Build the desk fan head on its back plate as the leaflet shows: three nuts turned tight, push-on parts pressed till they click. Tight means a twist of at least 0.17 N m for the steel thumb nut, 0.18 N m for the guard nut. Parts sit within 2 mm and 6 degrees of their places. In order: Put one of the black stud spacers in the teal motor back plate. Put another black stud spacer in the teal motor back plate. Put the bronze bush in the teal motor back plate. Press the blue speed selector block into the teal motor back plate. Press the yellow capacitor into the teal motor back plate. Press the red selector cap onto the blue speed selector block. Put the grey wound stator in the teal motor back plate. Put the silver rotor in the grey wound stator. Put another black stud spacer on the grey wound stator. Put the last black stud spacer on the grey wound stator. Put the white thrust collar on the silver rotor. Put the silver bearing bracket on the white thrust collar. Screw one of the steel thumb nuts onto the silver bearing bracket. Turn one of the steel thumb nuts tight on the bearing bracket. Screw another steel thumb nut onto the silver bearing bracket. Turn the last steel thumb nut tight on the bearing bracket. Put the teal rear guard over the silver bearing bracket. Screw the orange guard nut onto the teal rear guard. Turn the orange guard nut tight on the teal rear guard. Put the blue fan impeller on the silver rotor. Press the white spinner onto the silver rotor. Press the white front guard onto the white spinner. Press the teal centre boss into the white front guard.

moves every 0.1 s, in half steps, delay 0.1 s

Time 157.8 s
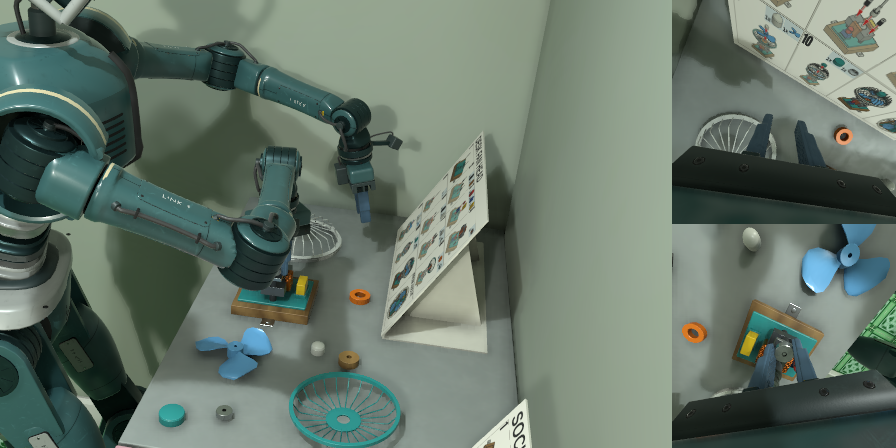C527 R487700579499600499412499452024e482646505 L530692635522597503516499401032e452631667

R500500500500610500500
R502500501500612500500
R503500500500612500500e484532505
R503500500500612500500
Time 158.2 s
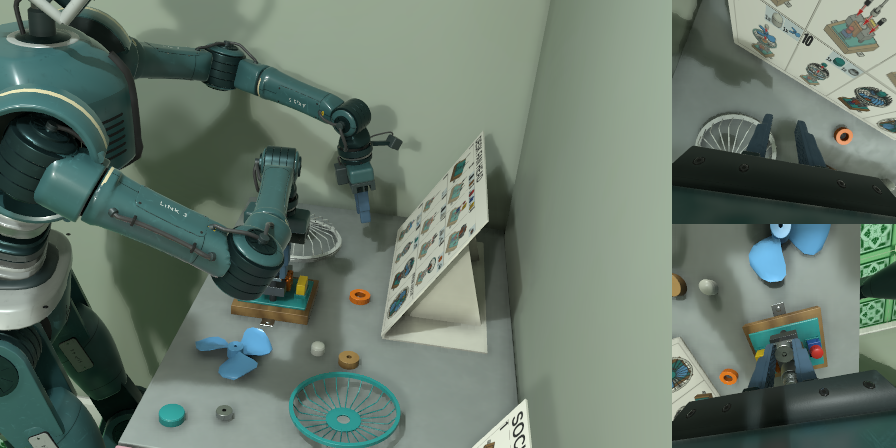C527 R487700579499600500403499526023e480650506 L530692635522597503516499401032e452631667

R503500500500596500515
R503500500500522500505
R503500500500440500500
R500500500500398500500
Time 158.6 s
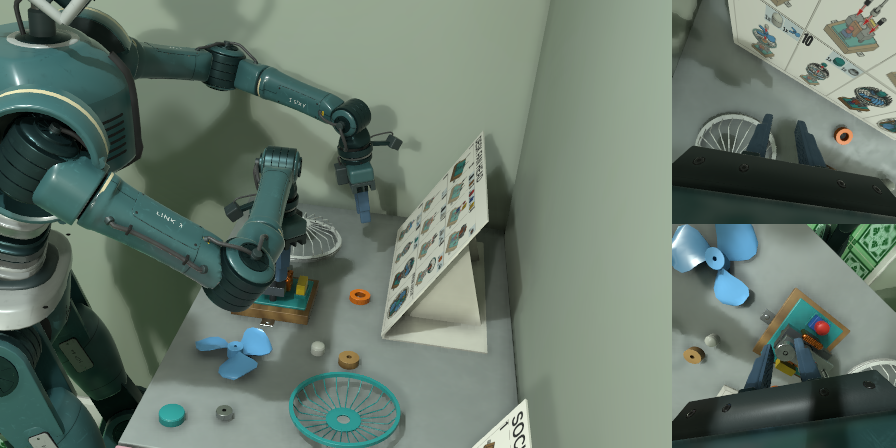C527 R487700579499600500432499573028e478655506 L530692635522597503516499401032e452631667

R500500500500388500500
R500500500500390500500e511478499
R500498500500390500500
R500500500500388500500
